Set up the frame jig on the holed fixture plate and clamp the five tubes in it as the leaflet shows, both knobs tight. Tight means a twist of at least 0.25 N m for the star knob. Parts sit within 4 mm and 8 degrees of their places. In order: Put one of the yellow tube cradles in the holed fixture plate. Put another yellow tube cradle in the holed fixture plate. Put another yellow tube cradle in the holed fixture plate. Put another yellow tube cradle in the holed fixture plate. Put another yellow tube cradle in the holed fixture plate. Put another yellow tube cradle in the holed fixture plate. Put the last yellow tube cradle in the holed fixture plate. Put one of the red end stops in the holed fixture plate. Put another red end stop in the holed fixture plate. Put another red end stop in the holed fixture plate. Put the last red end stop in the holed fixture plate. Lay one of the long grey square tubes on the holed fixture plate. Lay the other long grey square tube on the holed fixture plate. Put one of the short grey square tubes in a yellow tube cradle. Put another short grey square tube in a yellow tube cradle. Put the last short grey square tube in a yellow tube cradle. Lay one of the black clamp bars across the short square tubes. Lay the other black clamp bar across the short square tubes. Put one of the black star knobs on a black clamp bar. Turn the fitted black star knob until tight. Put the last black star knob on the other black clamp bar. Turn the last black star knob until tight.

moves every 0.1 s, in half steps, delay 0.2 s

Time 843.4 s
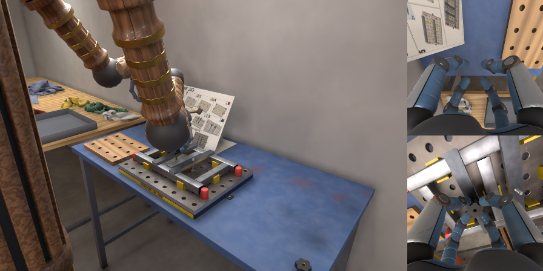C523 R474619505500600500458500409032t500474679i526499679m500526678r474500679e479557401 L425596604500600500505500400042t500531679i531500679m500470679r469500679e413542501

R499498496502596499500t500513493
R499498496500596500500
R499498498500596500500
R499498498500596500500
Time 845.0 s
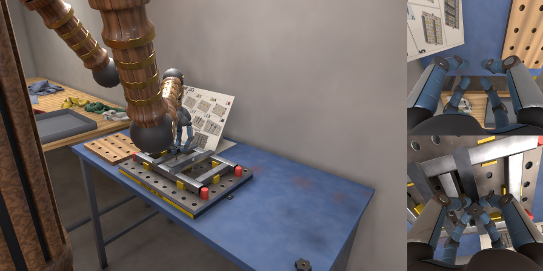C523 R474619505500600500528500596032t500475678i525499679m500526678r474500679e470558401 L425595604500600500505500400042t500531679i531500679m500470679r469500679e413542501

R499496498500596500500
R501496498502596499500i479502489m498481490r521498489
R499496498502598499500
R499496498500598500500i479504489m496482490r520496489
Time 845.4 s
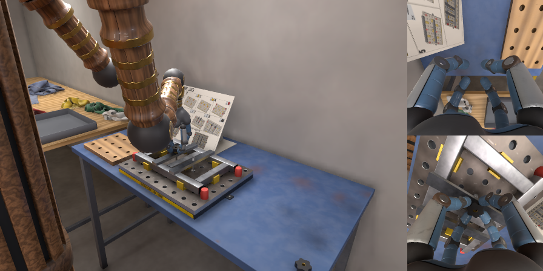C523 R474619505500600500586501552032t500474678i526498679m502526678r474502679e469558401 L425595604500600500505500400042t500531679i531500679m500470679r469500679e413542501

R501496498500598500500
R499496498500598500500i479507489m493481490r520493489
R501496498500598500500
R501496496500598500500i481514490m487482490r520485489
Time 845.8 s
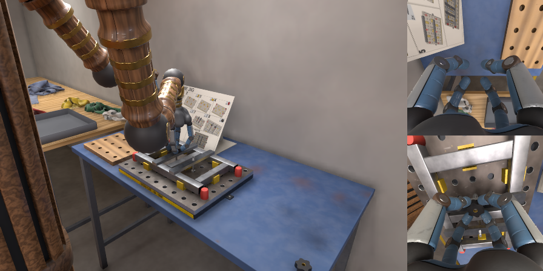C523 R474619505500600500598500480032t500475678i525494678m506526678r475506678e467558401 L424596604500600500505500400042t500531679i531500679m500470679r469500679e413542501

R501496496500574500500i482517490m485482490r520482489
R501496496499534498500i482519490m483482490r520480489
hold
Rm481482490
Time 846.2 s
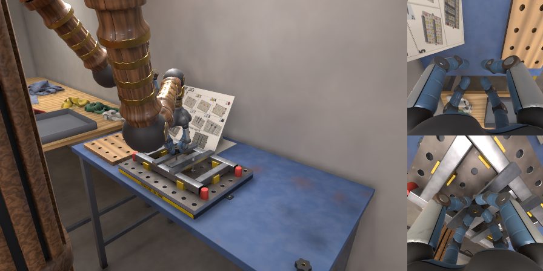C523 R474619506499600500571500429031t500475678i524491678m509525677r475509678e466558401 L425596604500600500505500400042t500531679i531500679m500470679r469500679e413542501

Rt501512494i482516490m484482490r521483489
R501496496t500506497i492504496m496491496r510496495
R501496496500502500500t500499500i501500500m500499500r501504500
R501496498m499501500r500504500
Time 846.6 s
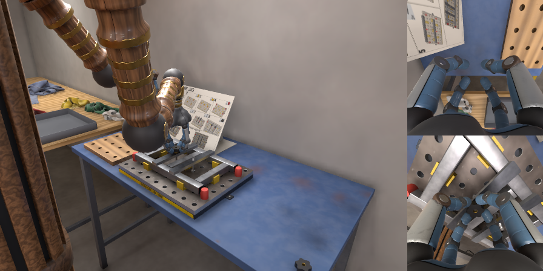C523 R474619506500600500570500429031t500475678i524491678m509526678r474503679e466558402 L424596604500600500505500400042t500531679i531500679m500470679r469500679e413542501

R501496498t500498500i502501500m498502500r499504500
R501488496t500498500i502501500m498502500r499503499
R501474496t500497500i503501500m499503500r498502499
R506462490500494500500t500491500i510505500m496509500r490497499
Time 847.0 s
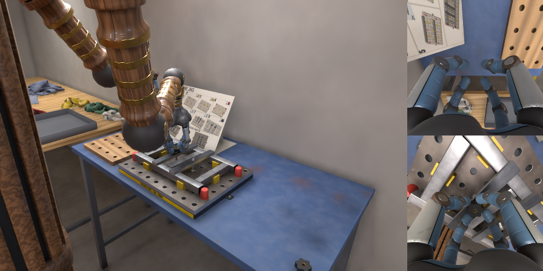C523 R474619506500600500570500428035t500473678i526490678m509528678r472508679e466558402 L425595604500600500505500400042t500531679i531500679m500470679r469500679e413542501

R513460478500486500500t500492500i510506500m494507500r491494500
R528472456500476500500i508506501m494506501r494494501
R547490432500468500500i503504501m496503501r498495501
R556502421500464500500i501503501m497501501r500497500
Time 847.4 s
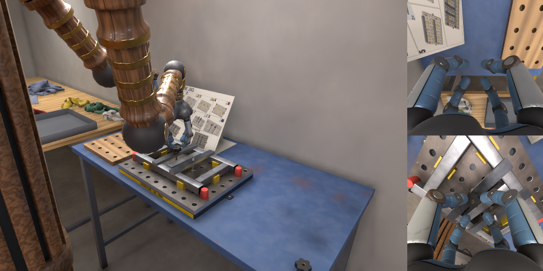C523 R476611503500600500575500434051t500464678i535496678m504535678r464504679e466559401 L425596604500600500505500400042t500531679i531500679m500470679r469500679e414542501

R557508417498464501500m498501500
R557512417498464501500
R558512419500462500500
R556512420499462498500
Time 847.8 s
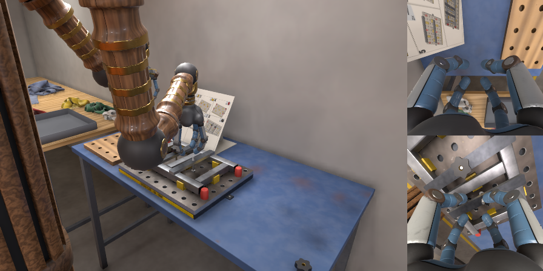C523 R488611486500600500590501457053t500464678i537499679m500537679r464500679e467562387 L425595604500600500505500400042t500531679i531500679m500470679r469500679e413542501

R556512420498464499500
R558510419498464499500
R558510419500464500500
R556510420500464500500
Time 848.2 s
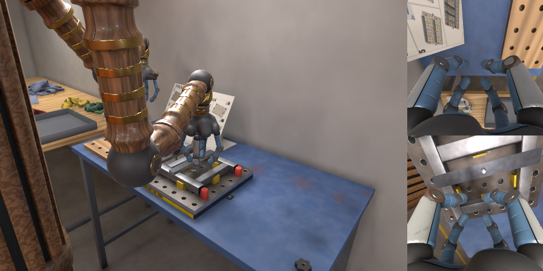C523 R501614468500600501599500485054t500464678i537500679m500537679r464500679e465564373 L424595604500600500505500400042t500531679i531500679m500470679r469500679e413542502

R558510419498464499500
R558512419498462499500
R556512420499462498500
R556510421499464498500
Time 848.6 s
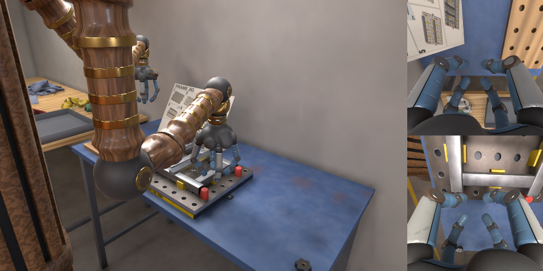C523 R514617450500600500599500514054t500464678i537500679m500537679r464500679e463564362 L425595604500600500505500400042t500531679i531500679m500470679r469500679e413542502

R558510419500464500500
R558510419500464500500
R556510420499464498500
R556510420499464498500e505498480
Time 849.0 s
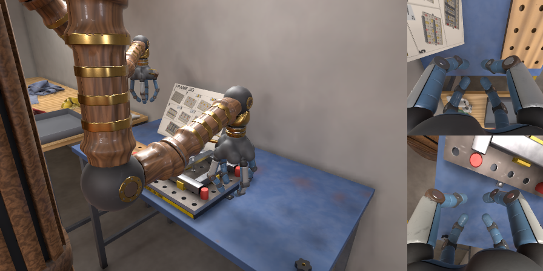C523 R527619433499600501591500541054t500464678i537500679m500537679r464500679e460563354 L425595604500600500505500400042t500531679i531500679m500470679r469500679e413542502

R556512420498464499500
R556510421499462498500
R558510419499462498500
R556510420499464498500
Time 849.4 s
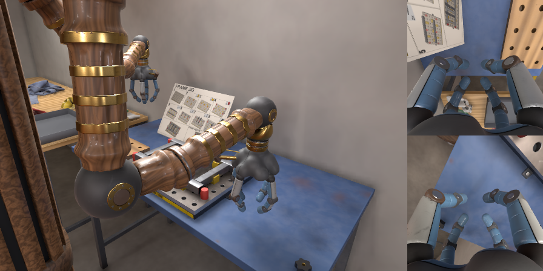C523 R539622415500600500575500566054t500464678i537500679m500537679r464500679e460563349 L425595604500600500505500400042t500531679i531500679m500470679r469500679e413542502

R556510421499464498500
R556510421498464499500
R554510422498464499500
R552512422499464498500
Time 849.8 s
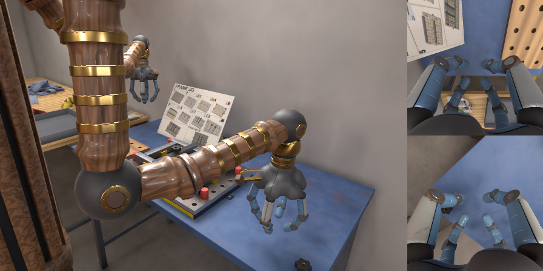C523 R552624397500600501553500585054t500464678i537500679m500537679r464500679e461563347 L425595604500600500505500400042t500531679i531500679m500470679r469500679e414542502

R551516427499466498500
R539518442499472498500
R524522465498480499500
R512518482498488499500
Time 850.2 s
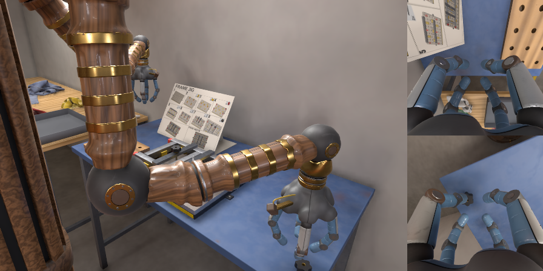C523 R564628381499600501529499596054t500464678i537500679m500537679r464500679e464563351 L425595604500600500505500400042t500531679i531500679m500470679r469500679e414542502

hold
hold
hold
hold
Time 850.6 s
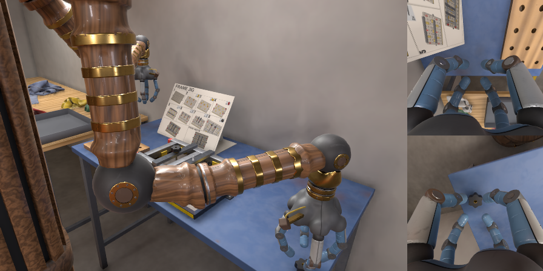C523 R567631378499600500521500598054t500463678i537500679m500537679r464500679e466563353 L425595604500600500505500400042t500531679i531500679m500470679r469500679e414542502

hold
hold
R498500501
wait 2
R498502499
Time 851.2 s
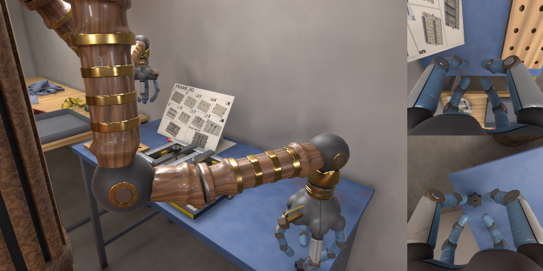C523 R567631378500600500522500598054t500463678i537500679m500537679r464500679e465563353 L425595604500600500505500400042t500531679i531500679m500470679r469500679e414542502

R499512498
R499526498
R499534498
R499534498
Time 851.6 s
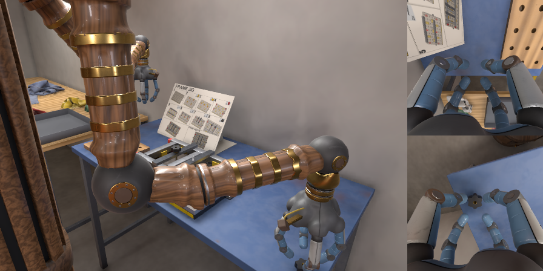C523 R567633378500600500521500598054t500463678i537500679m500537679r464500679e465563353 L425595604500600500505500400042t500531679i531500679m500470679r469500679e414542502

R498530499
R498526499
R498514499
hold
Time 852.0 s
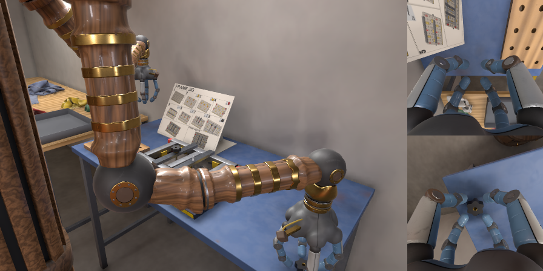C523 R567641378499600500521500598054t500463678i537500679m500537679r464500679e466563354 L425595604500600500505500400042t500531679i531500679m500470679r469500679e414542502

R498498499
Rt500504500i494500499m500496500r505500500
hold
Ri495500500m500496500r505500500
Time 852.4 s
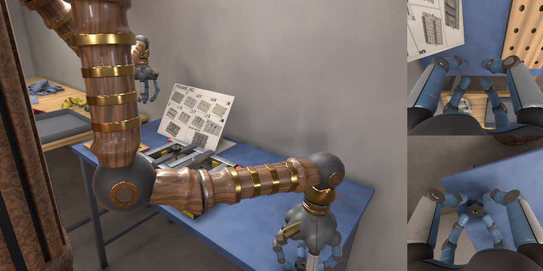C523 R567642378500600500522500598052t500464678i536500679m500536679r464500679e465563353 L425595604500600500505500400042t500531679i531500679m500470679r469500679e414542502

Rt500504500i496500500m500496500r505500500
Ri496500500m500496500r505500500
Rt500504500i495500500m500496500r505500500
Rt500504500i495500500m500495500r505500500
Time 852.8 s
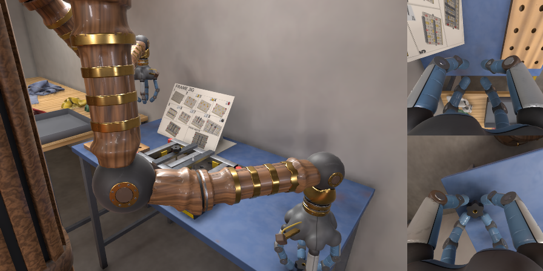C523 R567642378500600500522500598043t500469678i530500679m500532679r470500679e465563353 L425595604500600500505500400042t500531679i531500679m500470679r469500679e414542502

Rt500504501i495500500m500495500r502500500
Rt500504500i500500499m500495500r500500499
Rt500501499i496500498m500497499r505500498
Rt500504497i490500495m500492496r512500495
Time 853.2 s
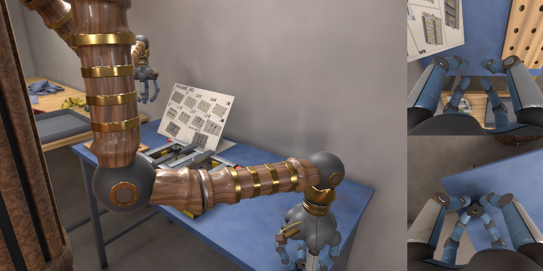C523 R567641378500600500522500598034t500473679i527500679m500527680r472500679e465563353 L425595604500600500505500400042t500531679i531500679m500470679r469500679e414542502

Rt500508495i484500493m500487493r517500493
R499490498502498499500t500509495i484501492m500486492r516500492
R499474498502494499500m500487493e502498493
R495456503500486500500
R488442511500472500500t500508496i485501493
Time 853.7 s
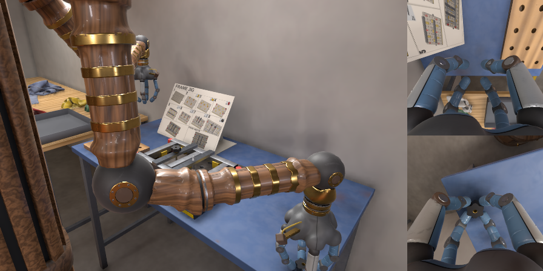C523 R567641378500600500521500598032t500474678i526499679m500526678r474500679e465563353 L425595604500600500505500400042t500531679i531500679m500470679r469500679e414542502

R483438521500464500500
R476444535500464500500
R470454545500464500500
R465462550500462500500
